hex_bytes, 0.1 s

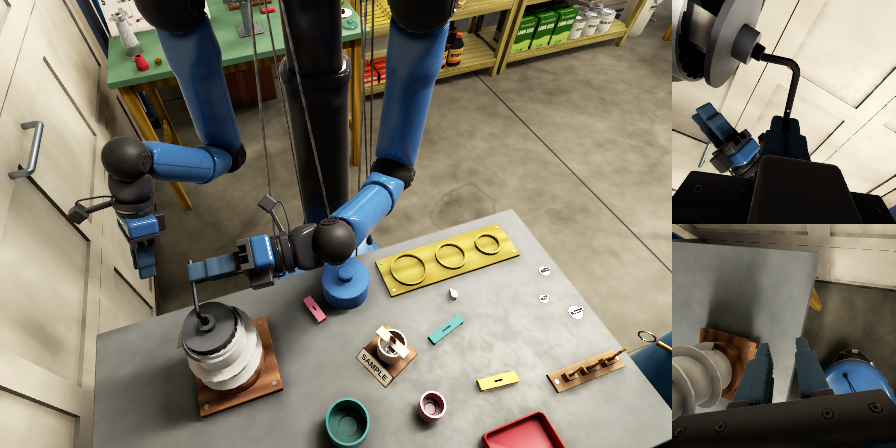R -398 653 400, -13 90 -41, -63 24 74, 27. L -238 538 316, -97 0 -26, 9 -94 -32, 6. Base. Camera 1620, -3 80 60, 100 3 0

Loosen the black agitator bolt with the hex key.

800800800800800800B608158017FF800800800FFF800800800
